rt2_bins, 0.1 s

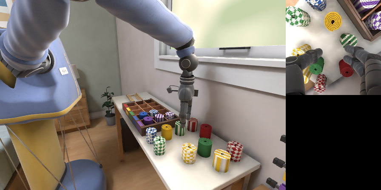R 785 -378 116, 0 1 -100, 49 87 0, 56, tips 0 -40 177, 15 39 178, -15 39 178. Base. Camera 530 -929 434, 11 94 -31, 99 -12 -3

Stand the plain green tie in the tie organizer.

0 136 112 127 128 128 128 161 128 128 128 128 128 128 128 128 128 128 128 128
